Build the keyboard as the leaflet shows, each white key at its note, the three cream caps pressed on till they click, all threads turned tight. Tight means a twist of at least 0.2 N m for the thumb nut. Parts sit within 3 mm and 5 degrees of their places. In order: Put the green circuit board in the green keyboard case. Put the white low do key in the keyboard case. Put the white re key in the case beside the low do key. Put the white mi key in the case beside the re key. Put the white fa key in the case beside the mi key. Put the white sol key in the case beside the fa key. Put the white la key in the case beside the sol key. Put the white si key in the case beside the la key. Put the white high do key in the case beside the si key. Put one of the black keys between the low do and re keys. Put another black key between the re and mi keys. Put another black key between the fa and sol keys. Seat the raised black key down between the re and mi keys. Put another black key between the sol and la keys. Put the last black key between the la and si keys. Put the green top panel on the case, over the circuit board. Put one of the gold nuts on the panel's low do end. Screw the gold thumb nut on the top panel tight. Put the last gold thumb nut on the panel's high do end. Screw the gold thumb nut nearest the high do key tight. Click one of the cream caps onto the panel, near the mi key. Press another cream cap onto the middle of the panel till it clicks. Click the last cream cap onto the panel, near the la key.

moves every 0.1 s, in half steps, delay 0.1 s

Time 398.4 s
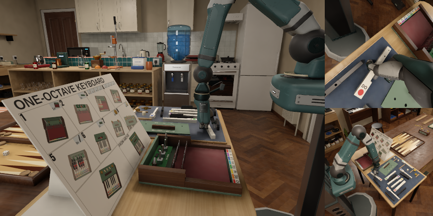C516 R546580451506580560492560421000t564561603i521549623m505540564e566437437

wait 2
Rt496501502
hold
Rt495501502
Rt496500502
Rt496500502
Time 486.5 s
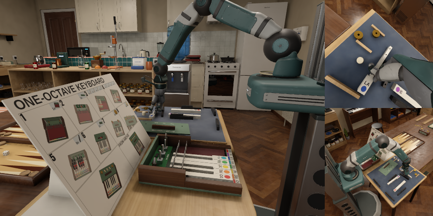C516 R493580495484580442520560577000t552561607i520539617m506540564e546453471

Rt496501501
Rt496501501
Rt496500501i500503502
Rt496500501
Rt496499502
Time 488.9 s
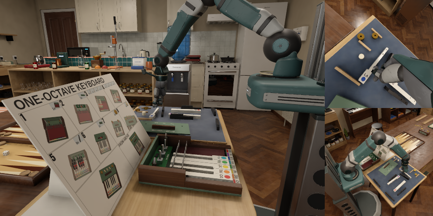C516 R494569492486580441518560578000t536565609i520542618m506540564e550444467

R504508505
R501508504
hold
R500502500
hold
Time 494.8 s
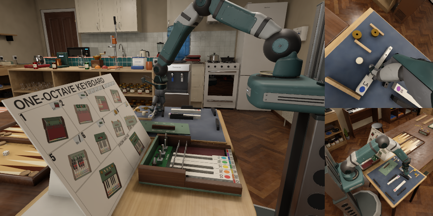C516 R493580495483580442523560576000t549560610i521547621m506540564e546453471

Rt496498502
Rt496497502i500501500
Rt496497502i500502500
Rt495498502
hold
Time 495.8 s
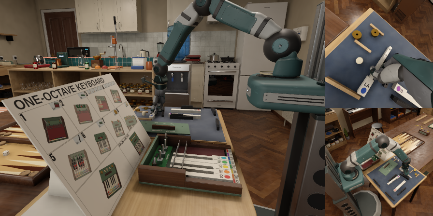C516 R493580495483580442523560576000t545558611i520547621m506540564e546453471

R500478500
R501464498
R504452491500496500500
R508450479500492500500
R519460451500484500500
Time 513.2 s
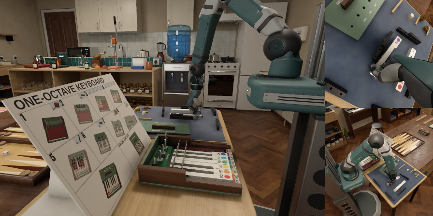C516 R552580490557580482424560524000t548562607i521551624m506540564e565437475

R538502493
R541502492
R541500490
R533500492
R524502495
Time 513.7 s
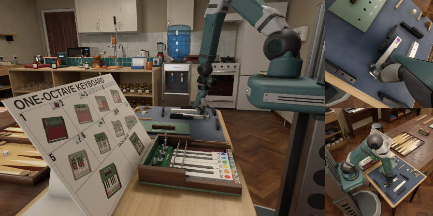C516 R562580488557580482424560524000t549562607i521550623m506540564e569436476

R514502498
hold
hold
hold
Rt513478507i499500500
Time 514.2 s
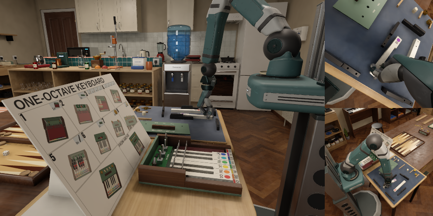C516 R565580488557580482424560524000t549562607i521550623m506540564e571435477

Rt514468509
Rt516468506
Rt514472501
Rt508497499
Rt504509498
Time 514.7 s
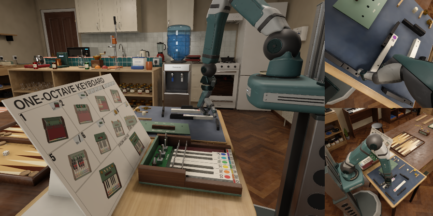C516 R565580488557580482424560524005t568525615i520549623m506540564e571435477

Rt503514496
Rt503510496
hold
Rt502503498
hold
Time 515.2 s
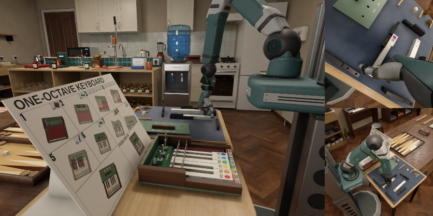C516 R565580488557580482424560524000t573539610i520549623m506540564e571435477

hold
R500498500
R501494502
R499480504
R491468505
R469458507
R445456512
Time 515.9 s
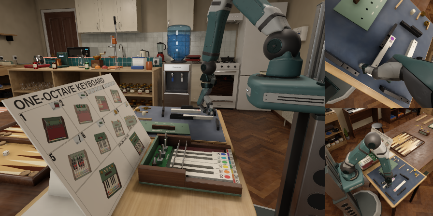C516 R564576488557580482424560524000t574540610i520549623m506540564e573433475

R435466514
R441484511
R460500507
R482508503
hold
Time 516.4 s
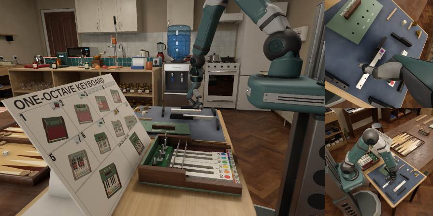C516 R551570491557580482424560524000t574540610i520549623m506540564e570431470

hold
hold
Rt492519495
hold
Rt493517495
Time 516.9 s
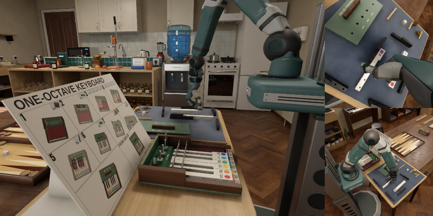C516 R550571491557580482424560524000t570549608i520549623m506540564e569431470

Rt495510496
Rt496506497
hold
hold
Rt500501499
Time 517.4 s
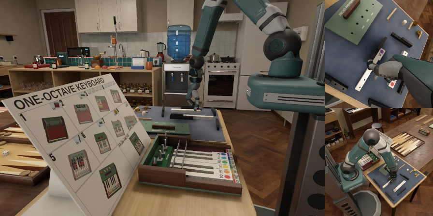C516 R550571491557580482424560524000t563564602i520549623m506540564e569431470

Rt500501499
Rt500501499
Rt499501499
hold
R500502500t501498501
R501508498500496500500
R503518495500492500500
R504530493500492500500t501498501
R504538493500494500500
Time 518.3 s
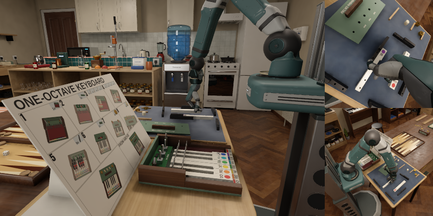C516 R551573491558580484423560521000t563563602i520549623m506540564e568432471

R503534495
R501526498t500499500
R499516496
hold
Rt500501500
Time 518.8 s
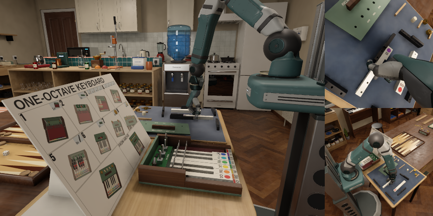C516 R551580489558580485423560520000t564561602i520549623m506540564e564437474

Rt500501500
Rt501499500
Rt501498501
Rt496499502
Rt496501502
Rt496501502
Rt496501501
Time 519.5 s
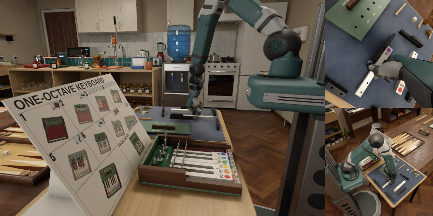C516 R551580489558580485423560520000t561561604i520549623m506540564e564437474

Rt496500502
Rt496500502
Rt496500501
Rt496500501
Rt496500501
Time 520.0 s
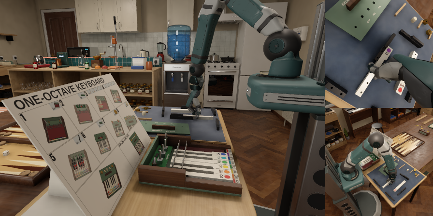C516 R551580489558580485423560520000t555562607i520549623m506540564e564437474

Rt496501501
Rt496501501
Rt496500501
Rt496499502
Rt496498502i501501500
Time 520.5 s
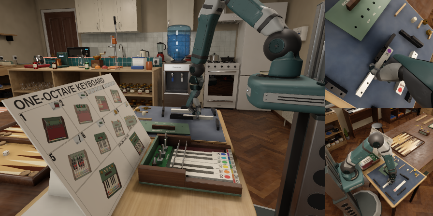C516 R551580489558580485423560520000t551561608i520549623m506540564e564437474

R500498500t496497503
R500492500
R499478498
R499462498500498500500
R502452491500492500500
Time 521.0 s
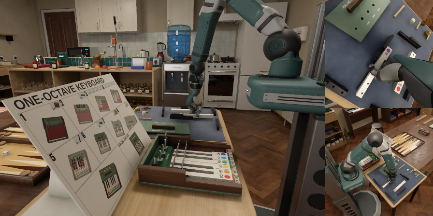C516 R551577489558580485422560520000t551560609i521550622m506540564e565436473

R501452481500482500500
R500464458499462498500
R501478437499440498500
R499486425500426500500
R498492420500418500500
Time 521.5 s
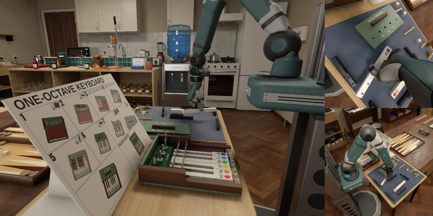C516 R551568480560580505420560493000t551559609i521550623m506540564e569428463

R493494417499416498500
R488496416499416498500
R481494418500416500500
R474494418500416500500
R468494418500416500500
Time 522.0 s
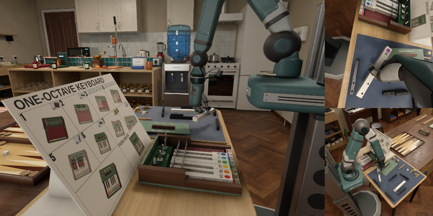C516 R547566460540580545446560441000t551559609i521550623m506540564e566424448

R467496414499416498500
R470496409499416498500
R473496406500416500500
R481496406500416500500
R484494403500416500500
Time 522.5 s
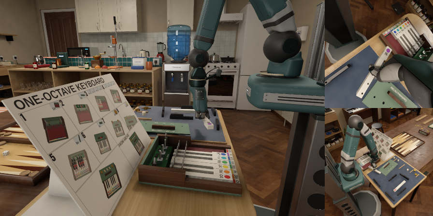C516 R538565438498580560502560420000t551559609i521550623m506540564e564422431

R484494401500416500500
R479494400500416500500
R474496397500416500500
R471496394500416500500
R472498396500420500500
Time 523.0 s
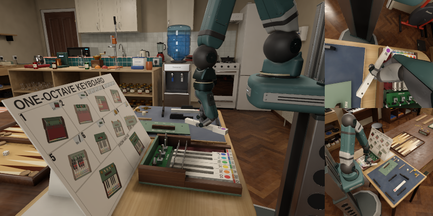C516 R531563411458580543557560444000t551559609i521550623m506540564e566422416

R475504405498428501500
R480514431499448502500
R488524460500470500500
R495522483500488500500
R499516496
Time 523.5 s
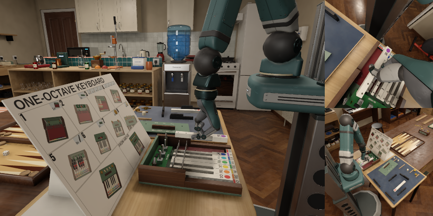C516 R526566392443580519576560476000t551559609i521550623m506540564e565426405

R500508500
hold
hold
hold
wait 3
R502504499
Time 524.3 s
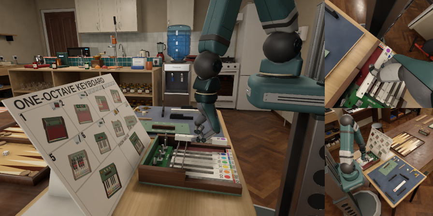C516 R526568391443580518576560476000t551559609i521550623m506540564e563428404

R502510499500502500500
R502514499500504500500
R502514499
R502514499
R501514502
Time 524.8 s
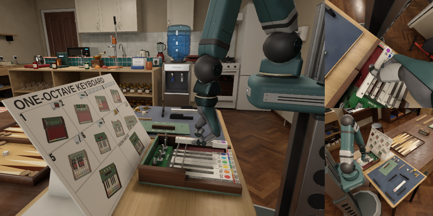C516 R526571391443580519576560475000t551559609i521550623m506540564e561429402

R501514502
R501516502
R500514500
R500512500
R499506498500502500500
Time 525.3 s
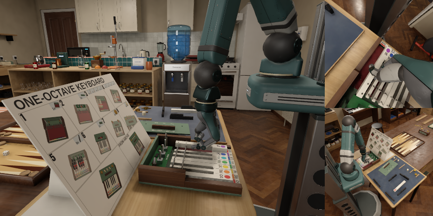C516 R526575391443580519576560475000t551559609i521550623m506540564e559432401

R499502498500504500500
R499500498500504500500
hold
R500500500
hold
Rt503493503
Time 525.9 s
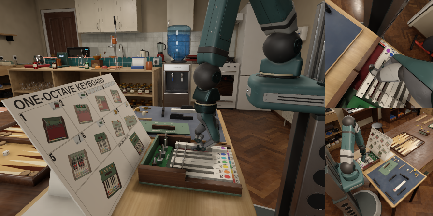C516 R526575391444580521575560473000t551559609i521550623m506540564e558433400

hold
Rt504493503
Rt502493503
Rt502493503i500499500
Rt502493503
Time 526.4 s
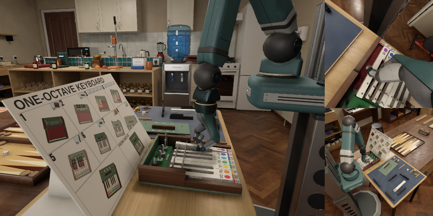C516 R526575391444580521575560473000t555550613i521550623m506540564e558433400

Rt501495502
hold
Rt501497501
hold
Rt501497501
hold
Rt501498500
Rt505498499
R499496498t506498499
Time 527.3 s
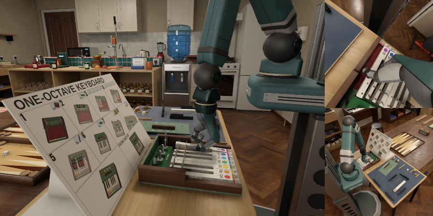C516 R526575391444580521575560473000t558541616i521549623m506540564e558433400

R499490496t506498499
R498476501t506499498
R498468507t506500497
R497480520t505501497
R498500528t504501497
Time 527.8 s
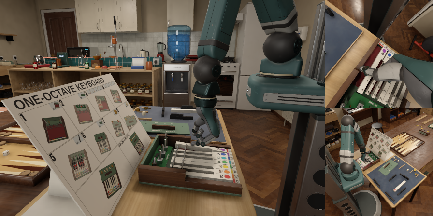C516 R526570392443580520575560473000t568539613i521549623m506540564e561430402

R498516521t503501498
R498522509t503501498
R499518504
R501512504t502501499
R500508500t502501499
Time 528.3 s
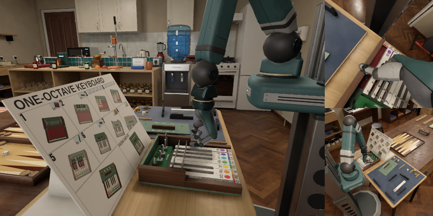C516 R525574396444580521575560473000t573540610i521549623m506540564e558432403

hold
R500496500
R502486508
R503478512
R503476512
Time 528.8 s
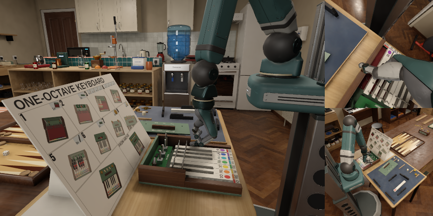C516 R525573396444580521575560473000t574541609i521549623m506540564e558431404

R502484508
hold
hold
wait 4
R501496504500504500500
R502492514500510500500
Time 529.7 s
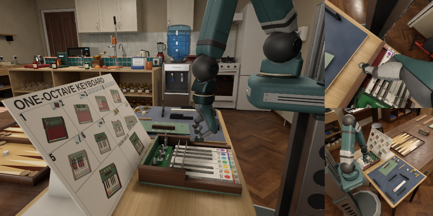C516 R526570398444580521575560473000t574541609i521549623m506540564e560429406

R506488542500526500500
R509488574500544500500
R513492604500562500500
R516496620500574500500
R520498625500582500500
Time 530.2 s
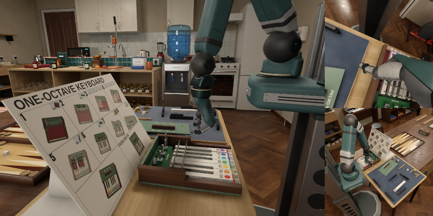C516 R528568412452580536564560452000t574541609i521549623m506540564e561426414

R521500625500584500500
R521500623500582500500
R520500619500582500500
R517498616500582500500
R516498614500582500500
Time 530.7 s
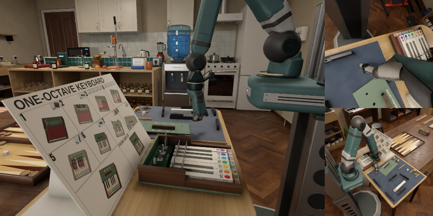C516 R534568445488580559515560422000t574541609i521549623m506540564e560425434

R516500612500582500500
R513500611500582500500
R510500607500582500500
R506498608500582500500
R504500607500582500500
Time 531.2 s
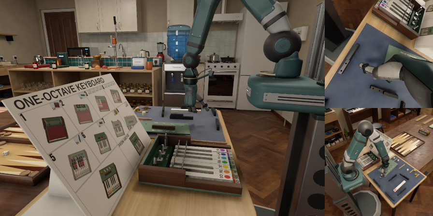C516 R540568474532580551459560432000t574541609i521549623m506540564e562427453

R501500606501582502500
R499500604501582502500
R495498606500582500500
R493500606500580500500
R492502602501576502500
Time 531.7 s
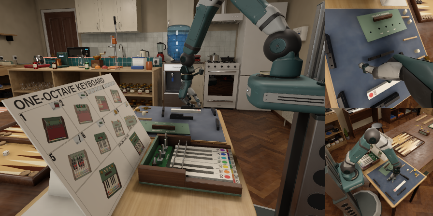C516 R541568500558580516423560478000t574541609i521549623m506540564e565433469

R491508586502564501500
R493512562501548502500
R495514535500526500500
R498512513500510500500
hold
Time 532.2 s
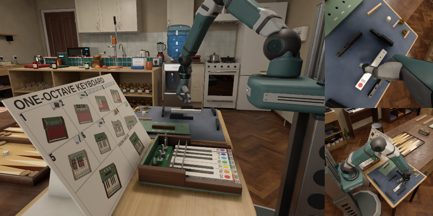C516 R540570518559580486422561518000t574541609i521549623m506540564e566441481

R500502500
hold
hold
Rt494514497
hold
Rt495512497
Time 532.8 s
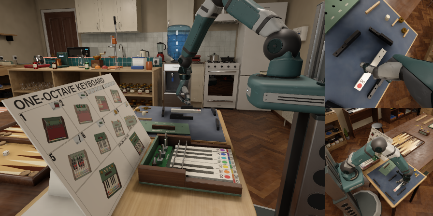C516 R540571518559580486423560519000t572548608i521549623m506540564e566442481

Rt496508497
hold
hold
Rt499501499
Rt500501499
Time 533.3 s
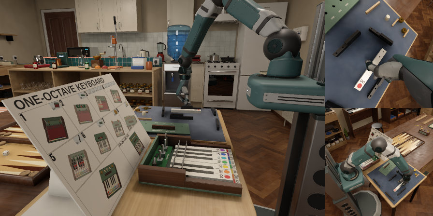C516 R540571518559580486422560518000t566558605i521549623m506540564e566442481

hold
Rt499501499
hold
Rt499501499
R500502500t501497501
R500508500t501497501
R500518500
R500530500
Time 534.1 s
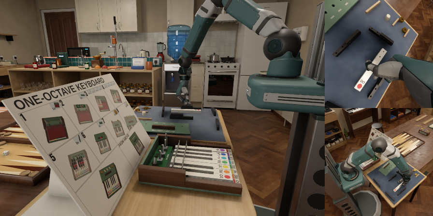C516 R540572518559580486423561518000t566558604i521549623m506540564e566442482

R500538500
R500534500
R499526498t500501500
R499516496
R499506496t500500499
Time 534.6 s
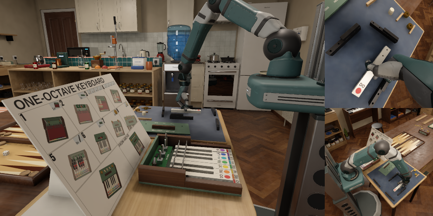C516 R540580518559580486423561518000t566558604i521549623m506540564e563448485

Rt501497500
Rt501497501
Rt500499500
hold
Rt494505501
Rt494505501
Rt494505501
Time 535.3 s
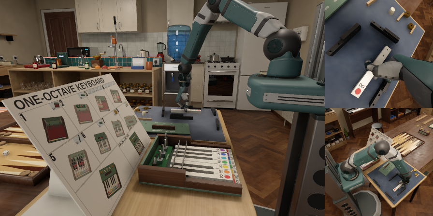C516 R539580518559580486423560518000t565557604i521549623m506540564e563448485

Rt495503501
Rt495501501
Rt496501501
Rt496500502
Rt496501501i500501500
